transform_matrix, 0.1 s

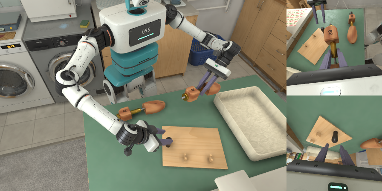R 562 -194 927, 9 72 -68, -99 12 0, 48. L 485 101 980, 2 -69 -73, -100 3 -5, 24. Base. Camera 851 -545 1687, -54 41 -74, 60 80 0
right matrix: -0.080 -0.993 0.091 0.562 -0.678 0.122 0.725 -0.194 -0.730 -0.004 -0.683 0.927; gripper: 0.048
left matrix: -0.057 -0.998 0.015 0.485 -0.728 0.031 -0.685 0.101 0.684 -0.050 -0.728 0.980; gripper: 0.024
base: 0.000 0.000 0.000

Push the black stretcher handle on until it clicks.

right matrix: -0.083 -0.992 0.094 0.564 -0.678 0.125 0.724 -0.184 -0.730 -0.004 -0.683 0.903
left matrix: -0.057 -0.998 0.016 0.485 -0.724 0.031 -0.689 0.102 0.688 -0.051 -0.724 0.982; gripper: 0.000
